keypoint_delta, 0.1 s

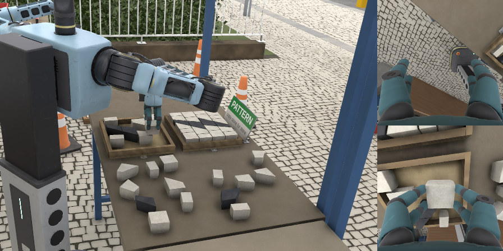R -92 708 1470, 0 100 -1, 20 -1 -98, 48, tips 19 -31 131, 19 33 131, -19 33 131, -19 -31 131. L -500 556 1769, 0 100 0, 80 0 -60, 112, tips 19 66 131, 19 -66 131, -19 -66 131, -19 66 131. Base. Camera 1646, 3 44 90, 100 -7 0

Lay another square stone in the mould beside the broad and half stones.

R445499556500500487499502518t500515496i500476493m500476494r500523494 L499500501501500499501501499 B500500500
